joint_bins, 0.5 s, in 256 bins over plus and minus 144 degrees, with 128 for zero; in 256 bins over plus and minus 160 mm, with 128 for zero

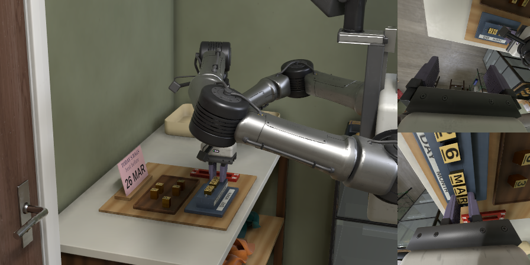R joints 92 43 -104 104 -92 78 152, 517 -208 70, 0 0 -100, 100 -3 0, 19. L joints 107 17 -87 95 107 -97 79, 479 3 297, 0 0 -100, 0 -100 0, 94. Torso joints 293. Camera 91 1529 815, 25 -91 -32, -96 -27 1

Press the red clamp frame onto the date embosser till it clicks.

128 128 128 128 128 128 128 92 128 128 128 128 128 128 128 255 128
